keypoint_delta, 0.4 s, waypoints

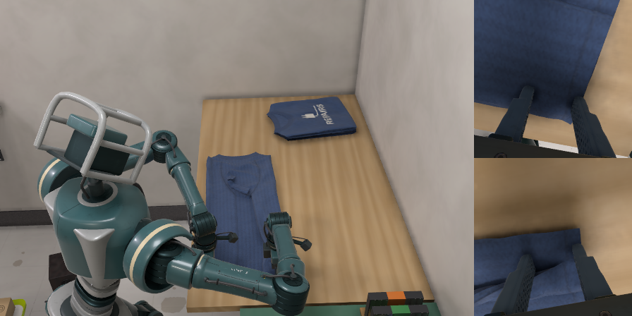R 84 1262 1093, -1 100 0, 2 0 -100, 42. L -133 1263 1094, 0 100 0, 2 0 -100, 42. Base. Camera 2079, -2 60 80, 100 3 0

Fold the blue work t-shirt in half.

R500503502501500496501500505 L500502501500500505500500496 B500500500
